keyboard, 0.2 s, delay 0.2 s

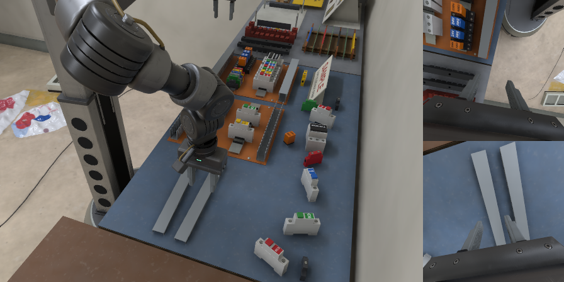R -19 647 573, -1 100 0, -93 -1 36, 47. L 54 539 1419, 0 100 0, -94 0 34, 56. Base. Camera 712, 0 66 75, 100 -1 0

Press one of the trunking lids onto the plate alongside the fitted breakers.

R> f7 x29
